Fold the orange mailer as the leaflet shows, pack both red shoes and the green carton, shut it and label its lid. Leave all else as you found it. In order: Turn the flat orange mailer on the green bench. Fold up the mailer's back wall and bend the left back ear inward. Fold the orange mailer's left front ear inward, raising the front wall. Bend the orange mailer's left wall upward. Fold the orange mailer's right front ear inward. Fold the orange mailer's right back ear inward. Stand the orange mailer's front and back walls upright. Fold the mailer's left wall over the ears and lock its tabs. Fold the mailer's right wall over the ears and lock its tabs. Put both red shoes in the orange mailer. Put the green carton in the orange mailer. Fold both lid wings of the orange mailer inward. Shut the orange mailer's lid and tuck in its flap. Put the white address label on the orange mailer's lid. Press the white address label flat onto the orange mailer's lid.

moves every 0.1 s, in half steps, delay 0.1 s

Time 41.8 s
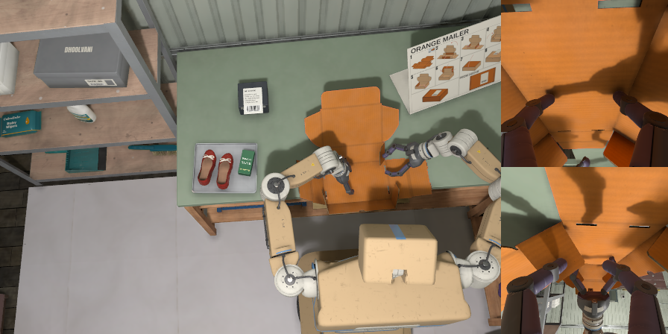C571 R591941398427568496506500400049t500467646i500533647e673888353 L552954389538593503493500600081t500548646i500451645e482878358

R576524504499500522500
R540516502
hold
hold
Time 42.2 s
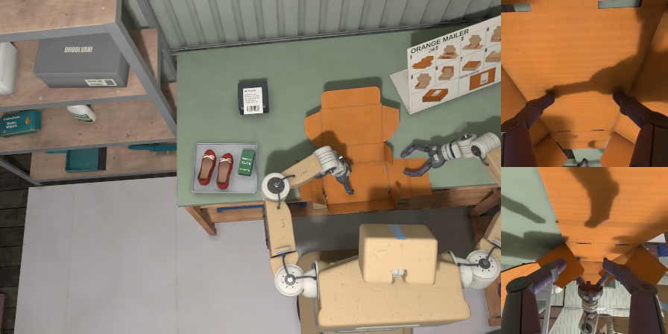C571 R604944399419559495506500400050t500467646i500533647e677890350 L552954389538593503493500600081t500548646i500451645e482878358

hold
hold
Rt500494501i500506501
Rt500473501i500527501
Rt500450492i500551493
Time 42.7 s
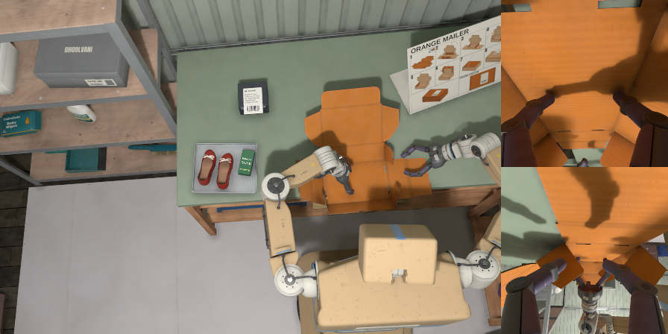C571 R604944399419559495506500400057t500463647i500536647e677890350 L552954389538593503493500600081t500548646i500451645e482878358

Rt500443481i500555485
Rt500460481i500545480
Rt500480487
Rt500491493
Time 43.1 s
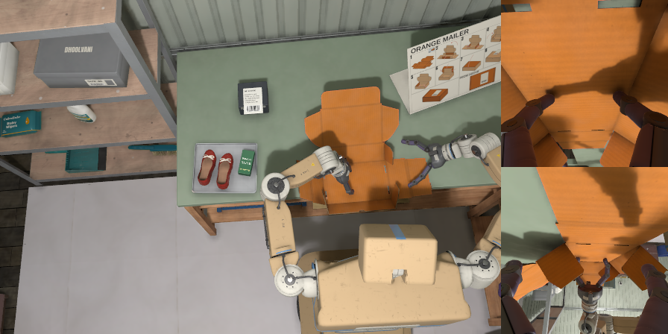C571 R604944399419559495506500400126t500406633i500596633e677890350 L552954389538593503493500600081t500548646i500451645e482878358

Rt500497496
Rt500499498i500501499
R497504499498498501500
R476526498488492503500
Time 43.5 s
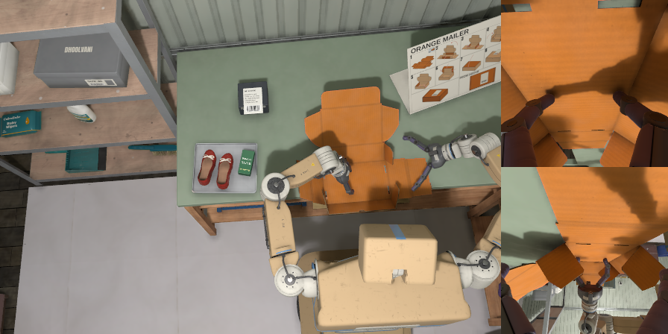C571 R604944399419559495506500400126t500399627i500602629e676890350 L552954389538593503493500600081t500548646i500451645e482878358

R450550494477486504500
R431550494479478503500
R434530494488474503500
R450506490499480503500
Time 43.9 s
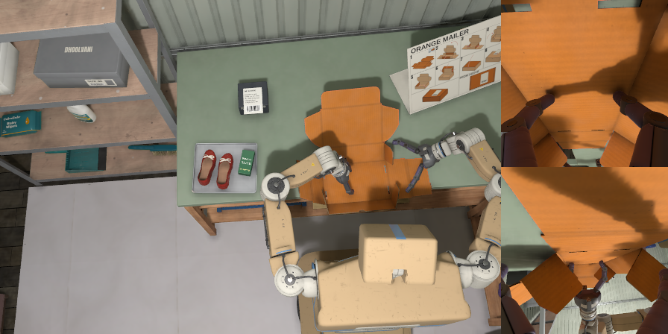C571 R596951398419555480516488402126t500399627i500602629e661891359 L552954389538593503493500600081t500548646i500450645e482878358

R470494480506486503500
R488494468516494507500
R499496463527498510500
R506504462536500507500
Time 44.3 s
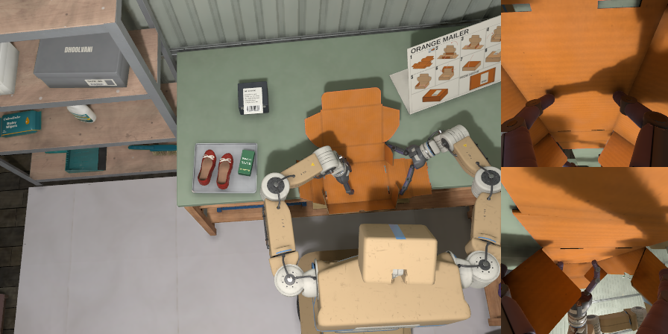C571 R588951394420554473527492404126t500398626i500602629e656891360 L552954389538593503493500600081t500548646i500450645e482878358

R503512466538502501500
R496514473529510497500
R486512480519520496500
R479508487509530499500
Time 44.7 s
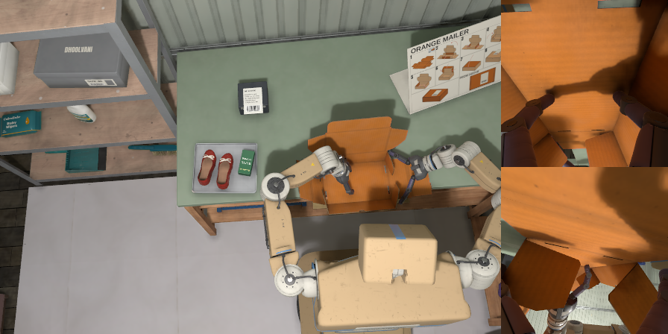C571 R588953388419558490523516404126t500398626i500602629e676900348 L552954389538593503493500600081t500548646i500450645e482878358

R476502491503534501500i500494503
R484492496492524507500t500501501i500499501
R495482499483510515500t500505504i500494505
R499476503479502519500t500510507i500487509
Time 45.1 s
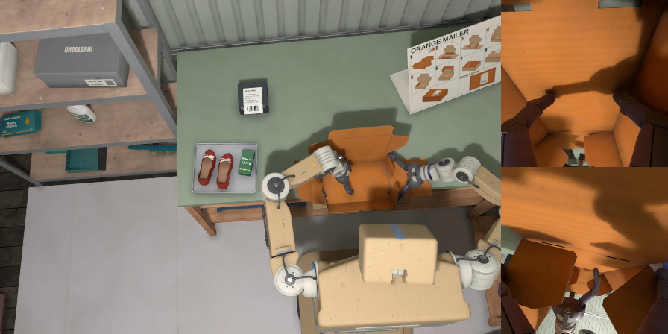C571 R585952387417556505505516401126t500398626i500600630e679904343 L552954389538593503493500600081t500547646i500450645e482878358

R501476502479500519500t500514509i500477515
R501482502483500515500t500511507i500479512
R499488503488500512500t500511506i500481509
R500492504492500510500t500516510i500480507
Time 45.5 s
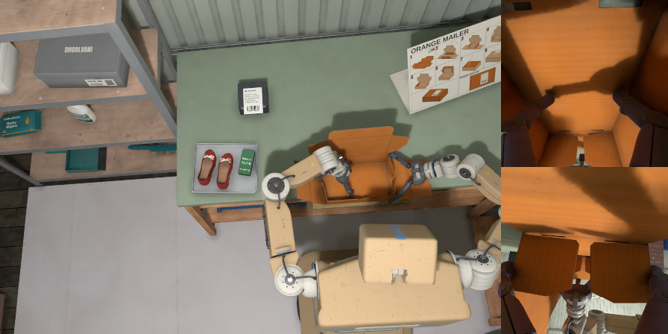C571 R586948387412547498505504400126t500407632i500587639e679904343 L552954389538593503493500600080t500548646i500451645e482878358

R500494504493502508500t500513508i500488504
Rt500511508i500490504
Rt500509506i500491504
Rt500508505i500491504
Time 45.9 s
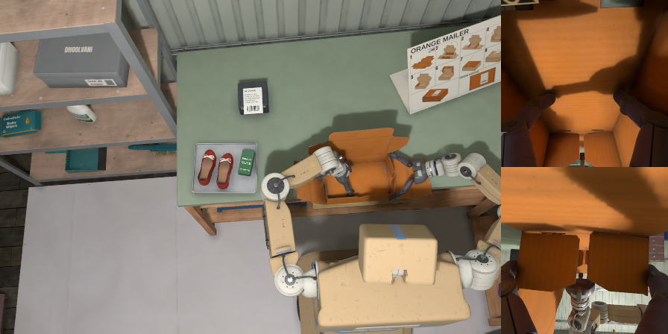C571 R586947388409542497504501400126t500410635i500586638e679905343 L552954389538593503493499600080t500548646i500451645e482878358

Rt500507504i500494503
Rt500504503i500497502 L498512497
Rt500503502i500498501 L500476496498502504500
Ri500498501 L501430490500504507500t500496500i500507501
Rt500502501i500499501 L499398487502504508500t500489500i500513501
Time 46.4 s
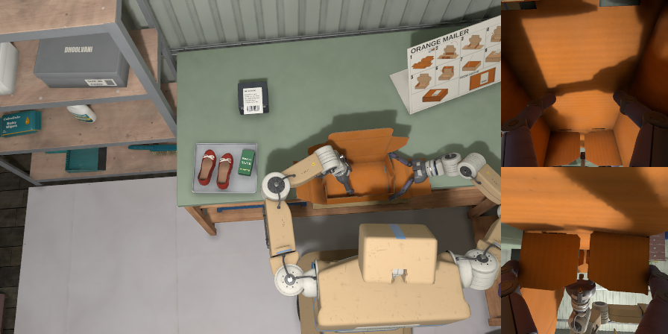C571 R586947388409542497503501400126t500409636i500587638e679905343 L552951389536593502493500600079t500548646i500452646e482876358

Rt500501501i500499501 L491396484505504509500i500513500
Rt500501500 L462414494519514505500t500492500i500512500
Rt500501500i500498501 L431436505535526500500t500489500i500512500e417454472
L406450513545532497500t500489500i500505500
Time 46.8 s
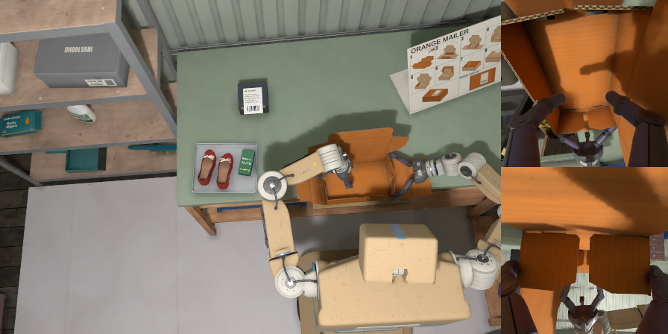C571 R586947388409542497504500400126t500409635i500590637e679905343 L548931388532594509501490599053t500537646i500467647e480863356

L398456516551536496500t500494500i500505500
Rt500503502i500493503 L394462518553538495500t500496499i500506499
Rt500505503i500490505 L395466519551536496500t500488496i500519495
Rt500506504i500489506 L392476526546532496500t500495499i500504499
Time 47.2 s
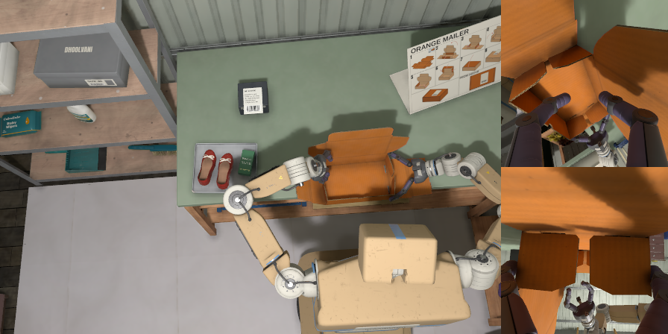C571 R586947388409542497504500400126t500409635i500588637e679905343 L524920393542584536526451583030t500525645i500478645e448862341

Rt500507504i500488506 L394490529542530496500t500502501i500496501
Ri500490505 L387500517541530495500
Rt500504502i500493503 L388506498539528496500
R501502497t500502502i500497502 L396522484540526497500
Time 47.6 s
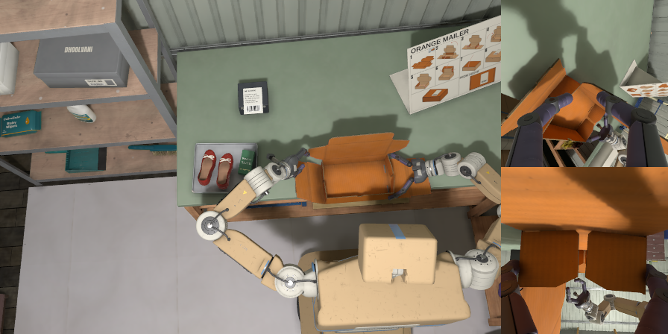C571 R586947388409542497504500400126t500411636i500584639e679905343 L502919396553570548539430559035t500526646i500475646e429871322

Rt500501501i500498501 L411544482542528496500
Ri500499501 L432572482544530495500
Ri500500501 L454590485544530495500
Rt500501501i500501500 L492590491540528493500
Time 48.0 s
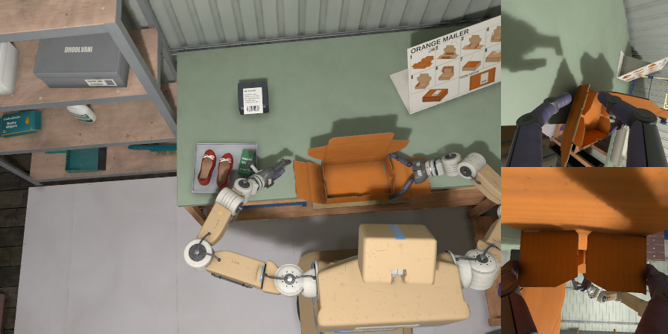C571 R586947388410542497504500400126t500410636i500585639e679905343 L489929393563556554546417532036t500526646i500474646e422879306

L525580495537524492500e506534515
Rt500501500i500499500 L549550497529514495500e511524531
Ri500499500 L559520498520506498500e511520526
L564494499512500500500e509510523
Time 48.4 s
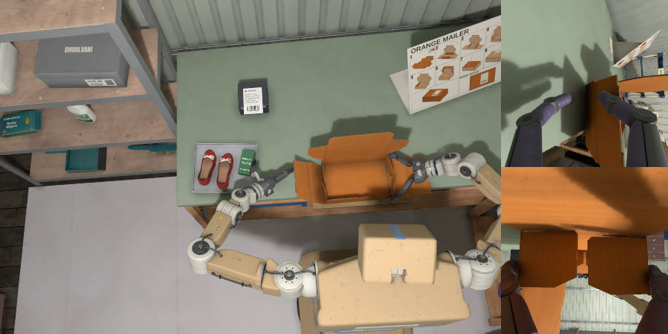C571 R586947388410542497504500400126t500409635i500589637e679905343 L496942393573540556545411504036t500526646i500474646e423887308

L564480499506496503500e508502521
Rt500503502i500494503 L568476497503496505500
Rt500505503i500490505 L568480497502496508500
Rt500506504i500489506 L569488499502496511500
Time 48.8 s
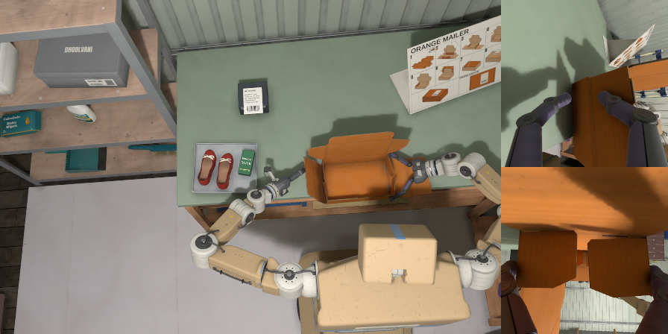C571 R586947388410542497504500400126t500408635i500589637e679905343 L508938393571540558547412503036t500526646i500474646e425887311

L572494500501496513500
L573500502499498519500
Rt500503502i500496502 L567506500500500523500
Rt500502501i500498501 L546508499499500519500
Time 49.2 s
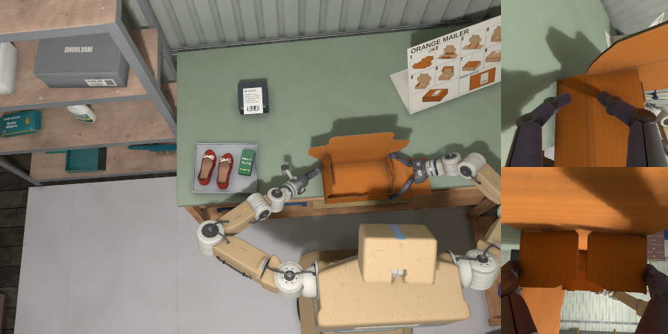C571 R586947388410543497503500400126t500410636i500585639e679905343 L523937394564548560558419504034t500525646i500474646e431888325

Ri500499501
Rt500501501i500499501 Lt500503501
Ri500499500 Lt500504501
Ri500499500 L502504499
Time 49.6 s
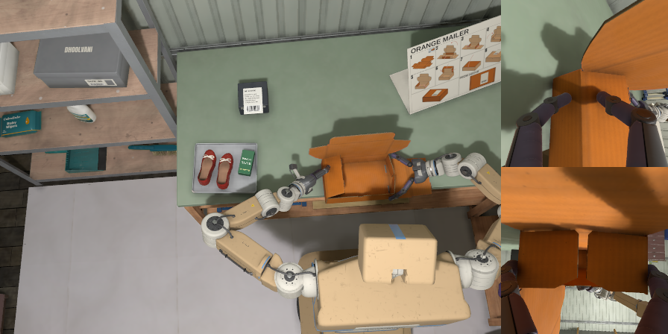C571 R586947388409542497504500400126t500409635i500587638e679905343 L525938394562551560561421504035t500525646i500474646e433887327

Ri500500499
hold
Ri500500501 L504506500499502505500
Rt500502501i500497502 L512514505499502519500
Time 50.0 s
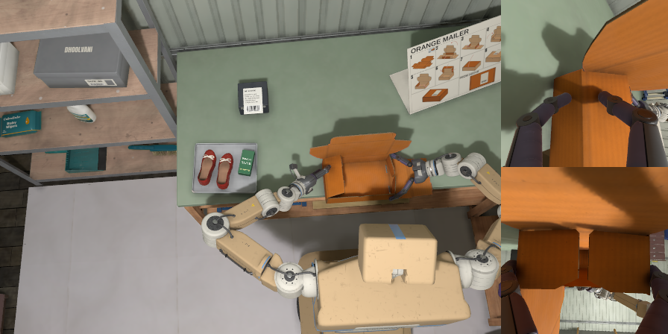C571 R586947388409542497504500400126t500409635i500589637e679905343 L526938394561552560562422504037t500527646i500474646e434887328

Rt500503502i500494504 L519518509499500531500
Rt500502501i500494503 L518520508501498537500e553460564
Ri500495503 L512518505502496538500e560458562
Ri500497502 L506520503504494539500t500499500
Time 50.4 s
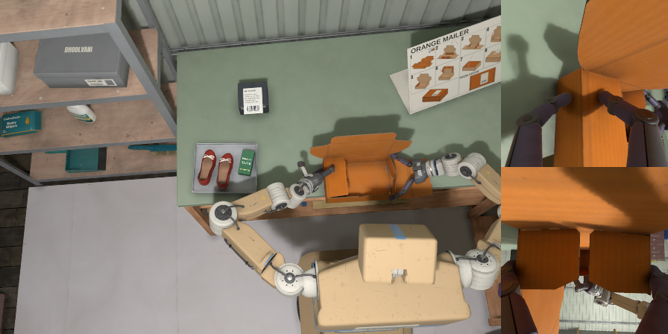C571 R586947388409542497504500400126t500409635i500588637e679905343 L529941395548563561578438504038t500528646i500474646e442881339

Rt500501501i500498501 L506522503504494539500
Ri500499500 L507526505506494538500
Rt500498499i500501499 L506528506506494538500t500498500
L503534505505496541500
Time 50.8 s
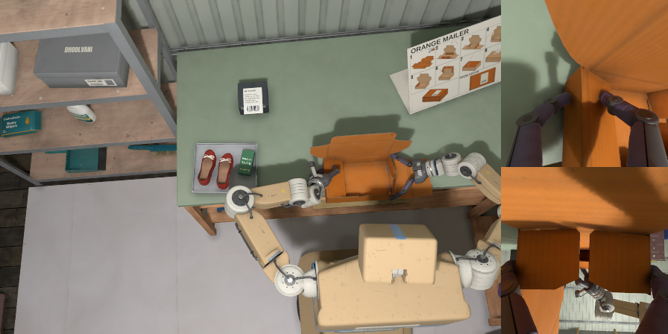C571 R586947388409542497504500400126t500408635i500589636e679905343 L530945396529570565591459504038t500528646i500474646e458876350

Rt500499499 L501534506503496540500
L501524506503498540500t500497500
L500518504500498539500e607474525
L502514503500498539500e612470518
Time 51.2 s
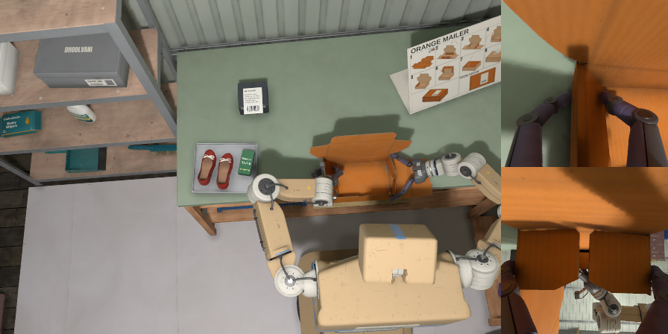C571 R586947388409542497504500400126t500407634i500590636e679905343 L531950398509574567599485504037t500528646i500474646e478872357

L499510503500498532500t500499499i500504500e595468507
Ri500501499 L496504500e552476502
Rt500501500 L490504499501498502500t500496499i500505499e509488499
L487504498501498495500t500485496i500517494
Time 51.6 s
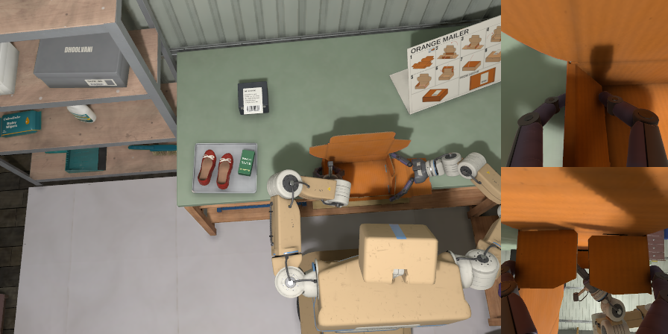C571 R586947388409542497504500400126t500407634i500590635e679905343 L530951398498574567600498505034t500528646i500477646e490867358

L485502497500500493500t500476492i500529487
L486502496500500493500t500475490i500534484
Rt500499499i500501500 L489500497499500491500t500482493i500525489
Rt500502502i500496503 L495500499500500488500t500488497i500515495
